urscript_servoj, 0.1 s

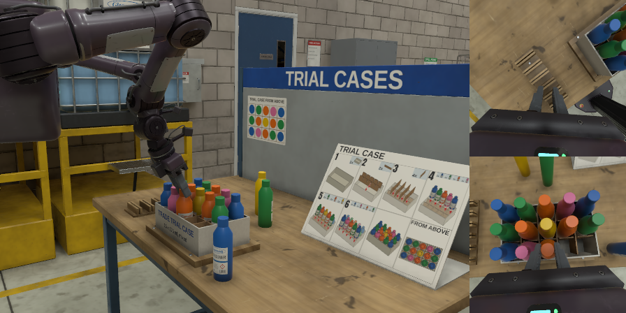R joints 105 0 -124 107 -57 -22 6, 449 35 974, 45 6 -89, 14 -99 0, 25. L joints 111 71 -123 103 -63 4 -93, 488 357 1017, 17 -12 -98, -57 -82 0, 18. Torso joints 836. Base. Camera 73 -1027 1290, 44 88 -19, 89 -45 1
servoj([1.8281, 0.0060, -2.1599, 1.8628, -0.9909, -0.3834, 0.1076]) # right
rq_move(197) # right
servoj([1.9345, 1.2350, -2.1480, 1.7964, -1.1078, 0.0710, -1.6251]) # left
rq_move(213) # left
set_torso([0.836])
set_base([0.000, 0.000, 0.0000])

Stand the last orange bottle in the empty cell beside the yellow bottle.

servoj([1.8142, 0.0008, -2.1688, 1.8522, -0.9841, -0.3915, 0.1017]) # right
rq_move(166) # right
servoj([1.9351, 1.2366, -2.1481, 1.7980, -1.1080, 0.0702, -1.6250]) # left
set_base([0.000, 0.000, 0.0002])
